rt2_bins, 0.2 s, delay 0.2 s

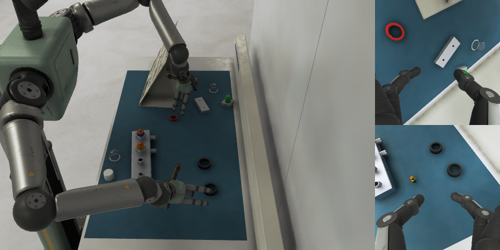R 523 -238 1041, 24 67 -71, 94 -34 1, 46, tips 0 -32 144, 23 102 129, 0 31 146, -23 102 129. L 550 320 1034, 18 39 -90, 52 74 43, 58, tips 0 38 145, 23 -102 129, 0 -37 147, -23 -102 129. Base. Camera 583 -1103 2095, -3 75 -66, 100 2 -1

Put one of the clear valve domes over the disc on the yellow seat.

0 128 128 128 128 128 128 162 128 128 128 128 128 128 128 128 128 128 128 128 147 161 126 152 152 82 137 128 128 128 128 128 128 128 128 128 128 128 128 128 128 128
